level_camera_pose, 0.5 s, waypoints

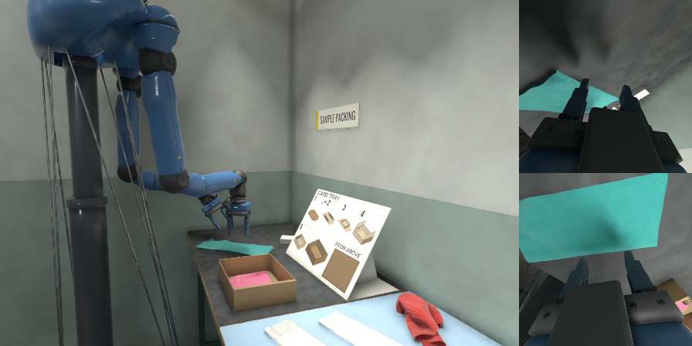R -90 370 1268, 0 100 0, 96 0 -29, 61. L -174 388 1466, 57 81 -13, 77 -47 44, 53. Base. Camera 462, 0 10 100, 100 1 0
R478593567500600500596500471061 L457597616557581487577453544053 B500500500

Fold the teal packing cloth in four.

R476594568500600500595500470061 L462594615539592491584461463053
